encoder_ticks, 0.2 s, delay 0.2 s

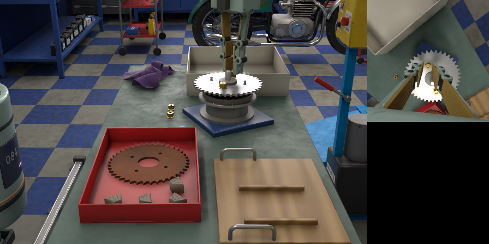R joints -21 35 105 0 39 155, 728 262 153, 0 0 -100, 71 -70 0, 27. Torso joints 158. Camera 635 -1069 561, -4 91 -41, 100 4 -1
1814,2452,3248,2049,2492,3811,27,158

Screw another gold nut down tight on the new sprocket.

1799,2414,3282,2042,2495,3553,27,158
